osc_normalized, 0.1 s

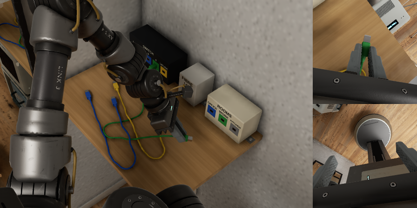R 313 51 364, 0 0 -100, 0 -100 0, 110. L 372 561 99, 49 -10 -86, -20 -98 0, 14. Camera 275 -159 1002, 2 68 -73, 100 -2 2

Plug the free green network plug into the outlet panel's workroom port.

[0.000, 0.000, 0.000, 0.000, 0.000, 0.000, -1.00, 0.053, 0.034, 0.012, -0.003, -0.001, 0.141, 1.00]
